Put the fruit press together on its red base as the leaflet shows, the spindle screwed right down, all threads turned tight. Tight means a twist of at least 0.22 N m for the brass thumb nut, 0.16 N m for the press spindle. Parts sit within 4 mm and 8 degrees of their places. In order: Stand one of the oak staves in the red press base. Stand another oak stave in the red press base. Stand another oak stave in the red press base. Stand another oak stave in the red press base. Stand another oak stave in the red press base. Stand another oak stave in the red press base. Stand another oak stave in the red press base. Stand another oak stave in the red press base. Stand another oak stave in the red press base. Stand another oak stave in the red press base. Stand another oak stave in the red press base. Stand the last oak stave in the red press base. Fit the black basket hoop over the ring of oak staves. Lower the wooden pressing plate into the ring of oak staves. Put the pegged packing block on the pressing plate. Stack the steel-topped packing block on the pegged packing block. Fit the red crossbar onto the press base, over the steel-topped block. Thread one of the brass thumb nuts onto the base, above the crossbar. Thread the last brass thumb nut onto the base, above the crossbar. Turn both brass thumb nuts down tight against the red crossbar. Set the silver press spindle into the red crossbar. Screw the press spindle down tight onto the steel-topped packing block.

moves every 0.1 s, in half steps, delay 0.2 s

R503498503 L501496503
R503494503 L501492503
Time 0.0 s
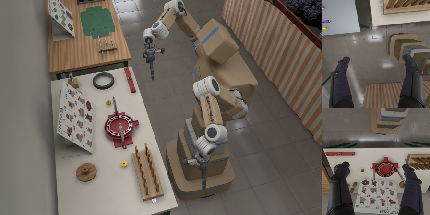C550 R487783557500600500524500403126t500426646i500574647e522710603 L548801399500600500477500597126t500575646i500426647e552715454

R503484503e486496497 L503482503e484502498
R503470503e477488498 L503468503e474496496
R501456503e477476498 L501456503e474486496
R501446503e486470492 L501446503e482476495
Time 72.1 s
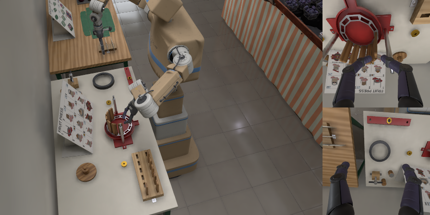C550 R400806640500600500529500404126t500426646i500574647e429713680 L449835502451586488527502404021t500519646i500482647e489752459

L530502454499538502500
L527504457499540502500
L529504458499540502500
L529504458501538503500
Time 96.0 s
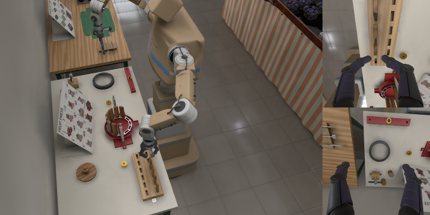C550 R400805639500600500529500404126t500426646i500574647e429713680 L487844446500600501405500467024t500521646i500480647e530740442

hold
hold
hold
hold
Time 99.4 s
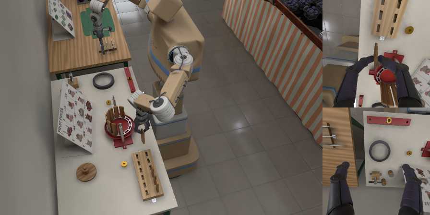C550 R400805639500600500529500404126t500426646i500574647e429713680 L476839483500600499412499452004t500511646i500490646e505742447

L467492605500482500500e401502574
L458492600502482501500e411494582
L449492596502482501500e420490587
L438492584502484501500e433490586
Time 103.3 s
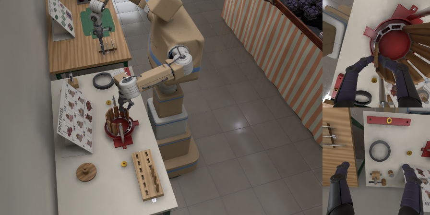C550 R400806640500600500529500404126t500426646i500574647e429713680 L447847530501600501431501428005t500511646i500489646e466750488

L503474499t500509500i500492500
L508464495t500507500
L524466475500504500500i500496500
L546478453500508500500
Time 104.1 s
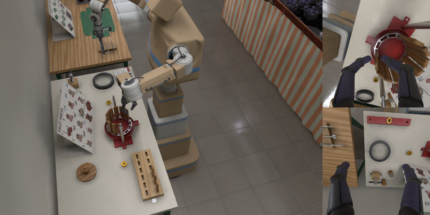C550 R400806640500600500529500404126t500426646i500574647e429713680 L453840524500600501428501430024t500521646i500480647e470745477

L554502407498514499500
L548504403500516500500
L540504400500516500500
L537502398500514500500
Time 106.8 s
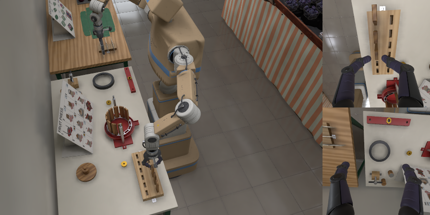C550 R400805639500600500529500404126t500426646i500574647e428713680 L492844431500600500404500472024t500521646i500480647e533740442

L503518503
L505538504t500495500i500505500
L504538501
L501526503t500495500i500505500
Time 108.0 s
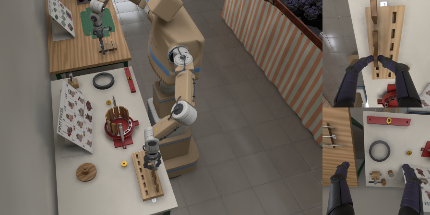C550 R400805639500600500529500404126t500426646i500574647e429713680 L492853432500600500404500472007t500512646i500489647e529743443

L501442503t500488495
L499432508i500518492
L488448538
L473476571
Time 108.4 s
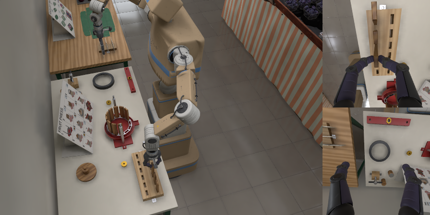C550 R400805639500600500529500404126t500426646i500574647e429713680 L492844432500600500404500472005t500511645i500490646e533741442

L461492592e460496500
L458494600e442494501
L458492604
L460492605
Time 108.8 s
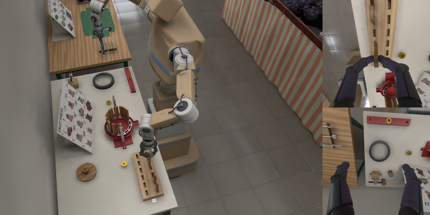C550 R400805639500600500529500404126t500426646i500574647e428713680 L487840443500600500404500472005t500511646i500490646e531739442

L460494605
L459492602
L458492604
L458492604
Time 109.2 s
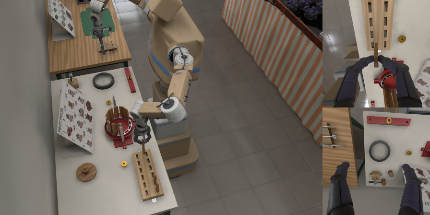C550 R400805639500600500529500404126t500426646i500574647e429713680 L477839467500600499404500472005t500511646i500490646e517739444

L459494602e404502545
L460494600
L459492602
L459492602
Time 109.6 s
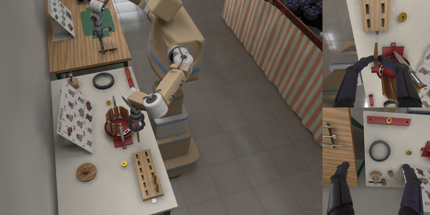C550 R400805639500600500529500404126t500426646i500574647e429713680 L467838488500600500404500472005t500511646i500490646e498741451

L460492600
L463494597
L466496590
L472498573501500503500
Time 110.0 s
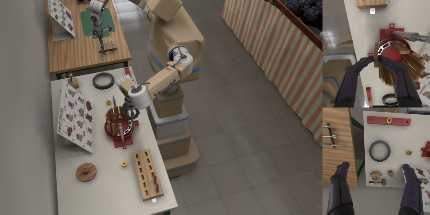C550 R400805639500600500529500404126t500426646i500574647e429713680 L458837510501600500404500472005t500511646i500490646e479742465

L483510545
L494520517e490512520
L501516503e498508506
Le499504502
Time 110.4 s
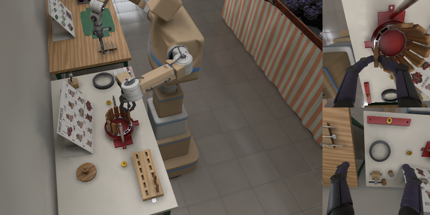C550 R400806640500600500529500404126t500426646i500574647e429713680 L453839523500600500404500472005t500511646i500490646e470744478

hold
hold
hold
hold
L503498497
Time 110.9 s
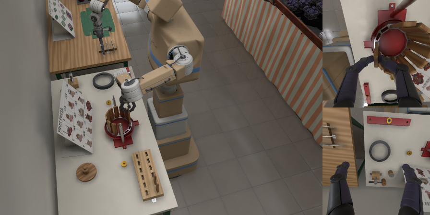C550 R400805640500600500529500404126t500426646i500574647e429713680 L452840523500600500404500472005t500511646i500490646e469746479

L504498495
L504498495
hold
hold
L503500499501498498500
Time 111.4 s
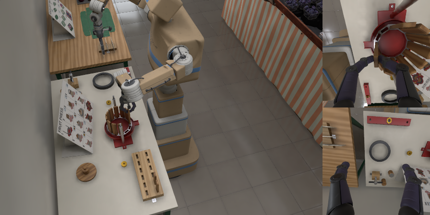C550 R400805640500600500529500404126t500426646i500574647e429713680 L453840522500600500404500472005t500511646i500490646e470746479

L500502500499498497500
L500506500
L503510499
L504512500
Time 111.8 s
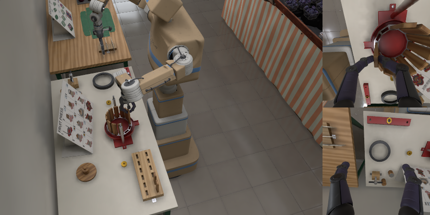C550 R400805640500600500529500404126t500426646i500574647e429713680 L452841522501600500404501471005t500511646i500490646e469746479

L504512500
L503506499
hold
hold
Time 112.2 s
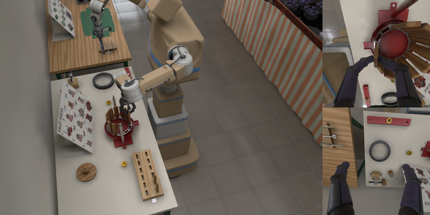C550 R400806640500600500529500404126t500426646i500574647e429713680 L452843523501600500404501471005t500511646i500490646e469748480

hold
L503506499
L503514499
L503516499
L503510499t500491496i500514494
Lt500497499i500505498
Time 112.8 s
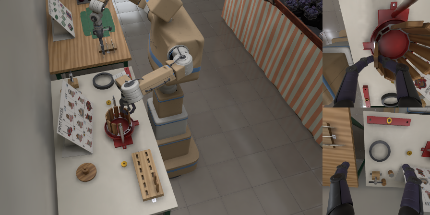C550 R400805640500600500529500404126t500426646i500574647e429713680 L452845523501600499404501471005t500511646i500490646e469749480

L504496500t500501500i500499500
L504490500t500503500i500497500
L503484499t500505500i500495500
L501474498t500509500i500492500
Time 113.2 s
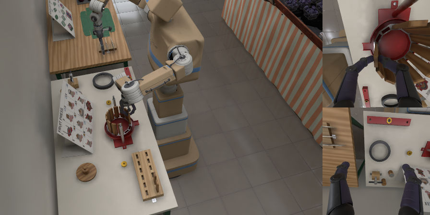C550 R400806640500600500529500404126t500426646i500574647e429713680 L452847523501600500404501471006t500511646i500489646e469750480

L505466493t500506500
L517468468i500496500
L527476440
L536490415e549482427
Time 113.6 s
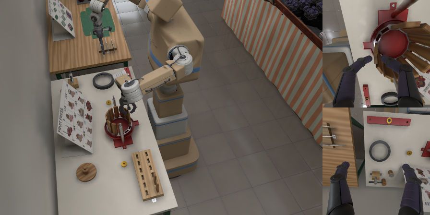C550 R400806640500600500529500404126t500426646i500574647e429713680 L452842522501600500404501471022t500520646i500481647e469747479

L541498402e562484421
L545502399500500500500e572492423
L544502401e576490430
L545502399
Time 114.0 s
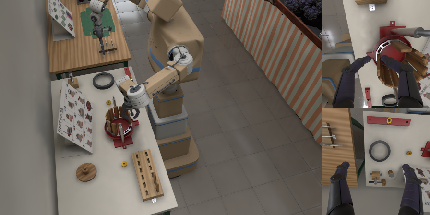C550 R400805640500600500529500404126t500426646i500574647e429713680 L458840509501600500404500471023t500520646i500480647e479743465

L543502399
L545504399
L544504401
L541502402
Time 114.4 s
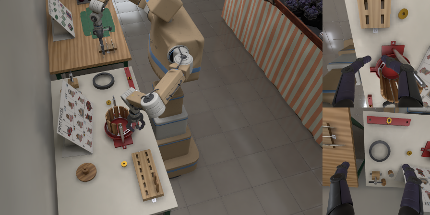C550 R400805639500600500529500404126t500426646i500574647e429713680 L468841485500600500404500471023t500520646i500480647e497742451

L542502400
L542502400
L542502400
L542502400
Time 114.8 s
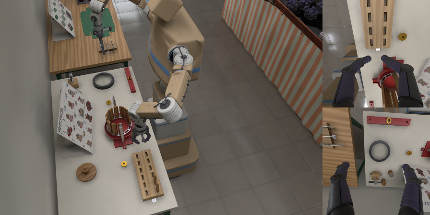C550 R400805639500600500529500404126t500426646i500574647e429713680 L477842465500600500404501471023t500520646i500480647e516741444

L544502401
L544502401
L543502405
L537502414e511496500
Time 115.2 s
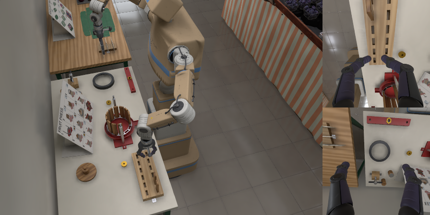C550 R400805639500600500529500404126t500426646i500574647e429713680 L486843443500600500404501471023t500520646i500480647e529740442

L532500427e498498499
L523498445499502502500e494498498
L518498464e496500500
L509496482
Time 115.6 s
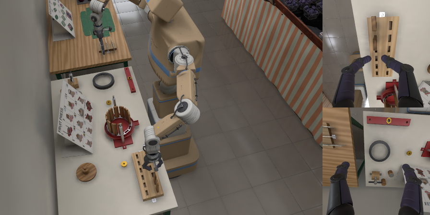C550 R400805639500600500529500404126t500426646i500574647e429713680 L493844425500600500404500471023t500520646i500480647e533740442

hold
hold
hold
hold
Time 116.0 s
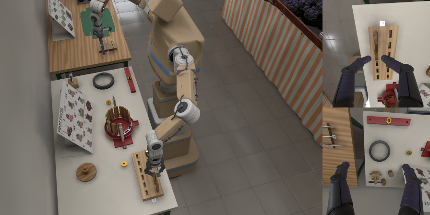C550 R400805639500600500529500404126t500426646i500574647e429713680 L496844419500600501404500472023t500520646i500480647e533740442

hold
L500496506
hold
hold
hold
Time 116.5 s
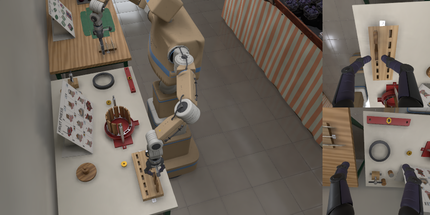C550 R400805639500600500529500404126t500426646i500574647e429713680 L495844420500600500404500472023t500520646i500480647e533740442

L503518503
L503538503t500495500i500505500
L500538504
L501524503i500505500
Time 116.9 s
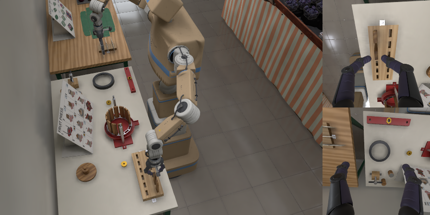C550 R400805639500600500529500404126t500426646i500574647e429713680 L495844420500600500404500472023t500520646i500480647e532740442

L501512503t500495500i500505500
Li500505500
L501498503t500495500i500505500
L501498503t500495500i500505500
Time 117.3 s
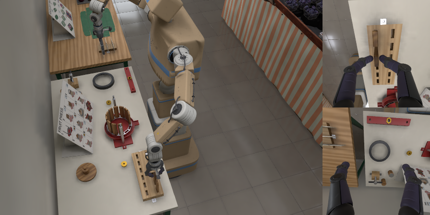C550 R400805639500600500529500404126t500426646i500574647e429713680 L495852420500600500404500472014t500515646i500485647e529743443

Lt500496498i500507497
Lt500492496i500514493
L501484503t500488494i500520490
L501464503i500518491
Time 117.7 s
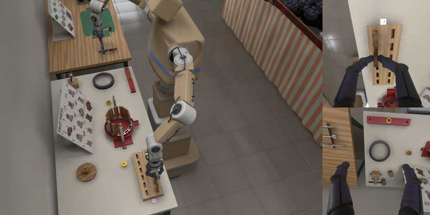C550 R400805639500600500529500404126t500426646i500574647e429713680 L495852420500600500404500472006t500511646i500488647e528743443

L503442503t500487494i500519491
L501432509
L485448539500506500500
L470476574501512498500
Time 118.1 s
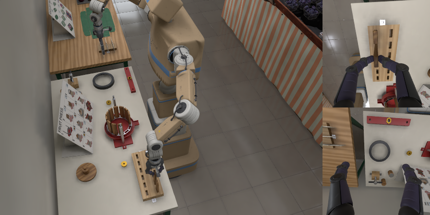C550 R400805639500600500529500404126t500426646i500574647e429713680 L495847420500600500404500472005t500511646i500489646e532741442

L459490596499514497500
L457492601500516500500
L456492605500516500500
L456494605502516501500
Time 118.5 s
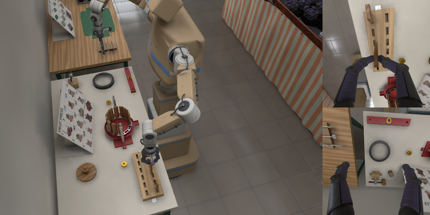C550 R400805639500600500529500404126t500426646i500574647e429713680 L490840433500600500402500478005t500511646i500489646e533739442

L456494605502516501500
L456492605502516501500
L455492607500516500500
L456492605501516498500
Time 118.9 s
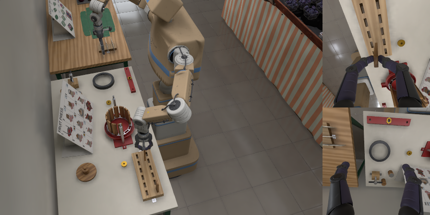C550 R400805639500600500529500404126t500426646i500574647e429713680 L479839457500600499400500492005t500510646i500489646e523739443

L456492603503516499500
L456492603502518501500
L456492605501518503500e404500549
L458494606500516500500e403502559
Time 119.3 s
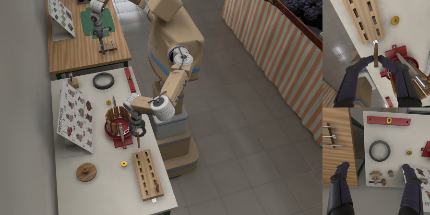C550 R400805639500600500529500404126t500426646i500574647e429713680 L470838475501600500400501502005t500510646i500489646e506741447

L456494603500516500500e409502566
L456494603502516501500
L460494594502514501500
L468498578500512500500
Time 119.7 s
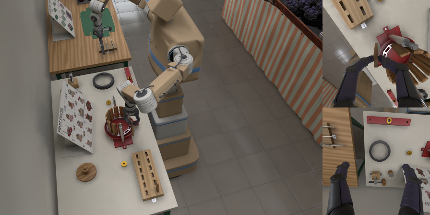C550 R400805639500600500529500404126t500426646i500574647e429713680 L459837500500600500401500516005t500510646i500489646e486741459

L482510549500508500500
L495520519
L501516503
hold
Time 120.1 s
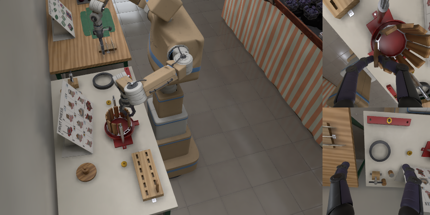C550 R400806640500600500529500404126t500426646i500574647e429713680 L453838513501600499403501523005t500510646i500489646e474743472

hold
hold
hold
hold
L503498497
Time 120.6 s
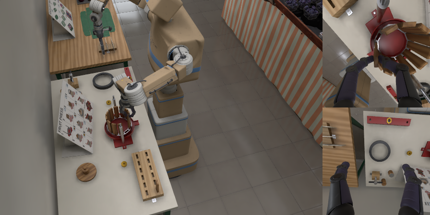C550 R400805640500600500529500404126t500426646i500574647e429713680 L453840514500600500403500523005t500510646i500489646e474745472

L504498495
hold
hold
hold
L500500500500502500500
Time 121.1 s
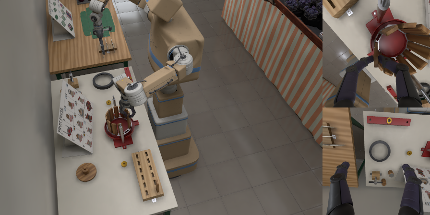C550 R400805640500600500529500404126t500426646i500574647e429713680 L453840513500600500403500523005t500510646i500489646e474745472

L500502500
L500506500
L503510499
L503512499
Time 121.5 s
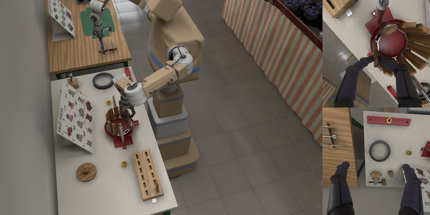C550 R400805640500600500529500404126t500426646i500574647e429713680 L452841513500600500403500524005t500510646i500489646e474745472

L503512499
hold
hold
hold
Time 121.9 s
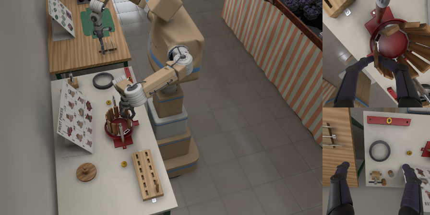C550 R400805640500600500529500404126t500426646i500574647e429713680 L452844513500600500403500524005t500510646i500489646e474747473

L503506499
L503514499
L503516499
L502510501t500491496i500514494
L504502501t500497499i500505498
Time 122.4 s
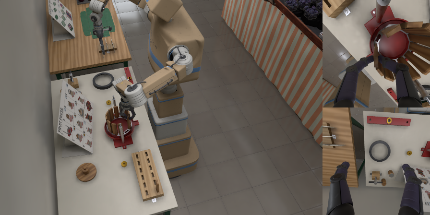C550 R400805640500600500529500404126t500426646i500574647e429713680 L452845513500600500403500523005t500510646i500489646e474748473

Lt500501500i500499500
L503490499t500503500i500497500
L503484499t500505500i500495500
L503472499t500509500i500492500
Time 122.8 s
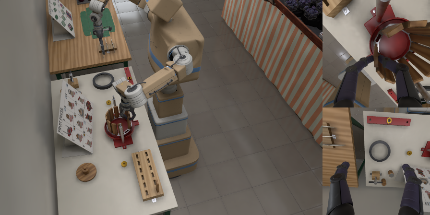C550 R400805640500600500529500404126t500426646i500574647e429713680 L452847513500600500403500524007t500512646i500488647e474749473

L504460495t500507500
L510448478500496500500i500496500
L521446457500494500500
L534466427500490500500
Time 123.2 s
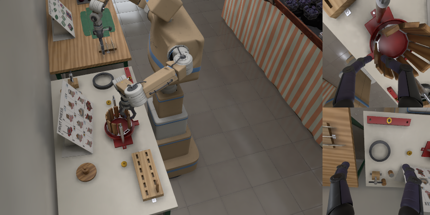C550 R400806640500600500529500404126t500426646i500574647e429713680 L452842513500600500403500524022t500520646i500481647e474746472

L544492406501486498500
L549508394501484498500
L549510393500486500500e586496436
L549508394500486500500e587490445
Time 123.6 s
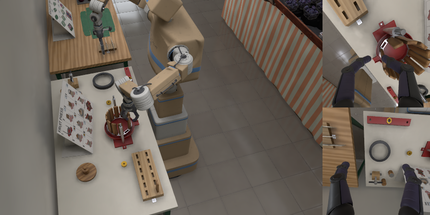C550 R400806640500600500529500404126t500426646i500574647e429713680 L458835500500600500401500517024t500521646i500480647e484741460

L548506396500486500500
L548506396498484499500
L549508394498484499500
L549508394500484500500
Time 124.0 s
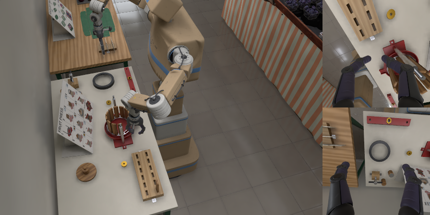C550 R400805639500600500529500404126t500426646i500574647e429713680 L468837478500600501400500506024t500521646i500480647e504740448

L545508397499486502500
L545508397497486501500
L546508396498484499500
L545506397498484499500
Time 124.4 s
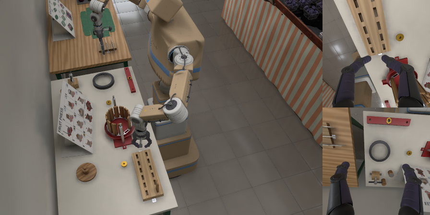C550 R400805639500600500529500404126t500426646i500574647e429713680 L478840455500600501400500495024t500521646i500480647e522740443

L547506398498486499500
L547506398498486499500
L547506400497484501500
L541504409497486501500
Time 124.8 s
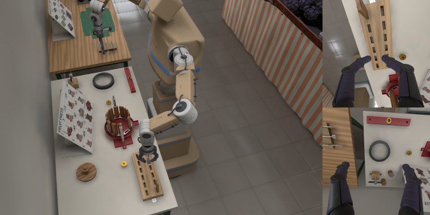C550 R400805639500600500529500404126t500426646i500574647e429713680 L488842433500600501401500484024t500521646i500480647e531740442

L536504422498488499500
L527502440498492499500
L519500462497494501500e481502499
L509498482
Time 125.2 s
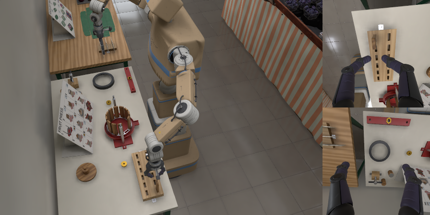C550 R400805639500600500529500404126t500426646i500574647e429713680 L496843415500600501403500475024t500521646i500480647e531742442

L504496495
hold
hold
hold
